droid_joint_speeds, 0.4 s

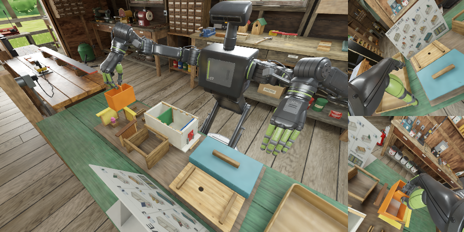R joints 110 42 -79 76 78 -86 34, 598 -257 313, 1 0 -100, 100 0 1, 4, tips 15 37 124, 24 56 125, 6 56 125, -10 42 56, -22 41 51. L joints 103 77 -73 110 -97 86 -147, 452 365 252, 0 0 -100, -100 1 0, 96, tips 15 12 123, 21 -106 124, 4 -106 125, -13 -107 122, -28 -104 102. Torso joints 348. Base. Camera 917 359 646, -58 -51 -63, -64 77 -4

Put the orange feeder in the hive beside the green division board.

[0.23, 0.10, 0.07, 0.84, 0.16, -0.35, 0.75, 1.00, 0.000, 0.000, 0.000, 0.000, 0.000, 0.000, 0.000, 0.000, 0.000, 0.000, 0.000, 0.000, 0.000, 0.000, 0.000, 0.00, -0.01, 0.00, -0.01, 0.00, 0.00, 0.00, 0.00, 0.000, 0.000, 0.000, 0.000, 0.000, 0.000, 0.000, 0.000, 0.000, 0.000, 0.000, 0.000, 0.000, 0.000, 0.000, -0.003, 0.000, 0.000, 0.000]
